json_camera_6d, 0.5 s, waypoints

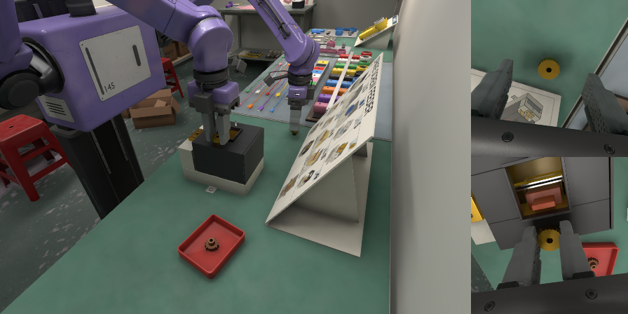R -40 -48 588, 5 80 60, 89 24 -40, 24. L 190 -117 828, 5 80 60, 27 -59 76, 76. Base. Camera 1244, -5 -80 -60
{"right": {"position": [-0.040, -0.048, 0.588], "rotation": [0.461, -0.552, 0.695, 0.886, 0.241, -0.396], "gripper": 0.024}, "left": {"position": [0.190, -0.117, 0.828], "rotation": [-0.962, -0.118, 0.245, 0.266, -0.588, 0.764], "gripper": 0.076}, "base": [0.000, 0.000, 0.000]}

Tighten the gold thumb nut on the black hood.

{"right": {"position": [-0.040, -0.048, 0.588], "rotation": [0.685, -0.466, 0.560, 0.727, 0.381, -0.572], "gripper": 0.000}, "left": {"position": [0.190, -0.117, 0.828], "rotation": [-0.962, -0.118, 0.245, 0.266, -0.587, 0.764], "gripper": 0.076}, "base": [0.000, 0.000, 0.000]}
